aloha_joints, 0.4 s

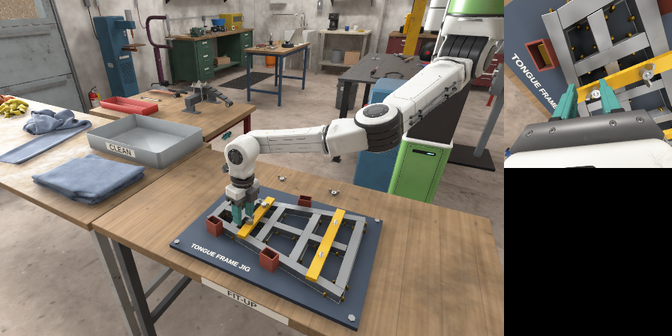R joints 20 71 97 66 105 75 14, 756 -467 78, 0 -1 -100, -97 22 0, 41. Torso joints 539. Base. Camera 1355 -92 658, -75 -43 -50, -49 87 -1
[0.342, 1.233, 1.698, 1.147, 1.838, 1.317, 0.252, 0.44, 0.539, 0.000, 0.000, 0.000]

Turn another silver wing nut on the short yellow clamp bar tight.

[0.274, 1.214, 1.722, 1.250, 1.871, 1.322, 0.192, 0.45, 0.539, 0.000, 0.000, -0.001]
